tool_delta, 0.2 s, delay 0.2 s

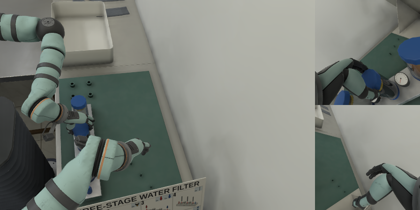R 13 625 255, 0 100 0, 75 0 66, 66, tips 13 0 105, 18 79 105, 3 78 105. L -168 797 423, 0 100 0, -91 0 -42, 51, tips 13 -8 105, 18 -71 105, 3 -72 105. Base. Camera 985, 11 81 57, 99 -14 0

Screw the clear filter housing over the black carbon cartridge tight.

R501500500500500500501t500499500i500500500m500501500 L500500501499500555485t501486499i499510499m500505499 B500500500
